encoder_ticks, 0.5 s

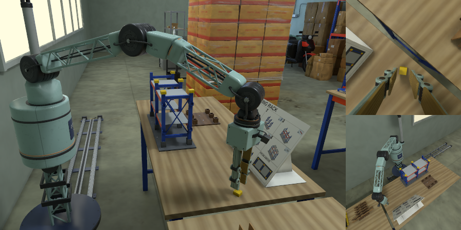R joints 45 71 45 0 65 17, 786 -760 67, 0 0 -100, -88 -47 0, 40. Torso joints 221. Base. Camera 294 -1469 658, 28 89 -37, 96 -29 1
2561,2850,2555,2048,2787,2240,40,221,0,0,2048

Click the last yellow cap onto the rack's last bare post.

2560,2868,2552,2047,2772,2236,40,221,0,0,2048
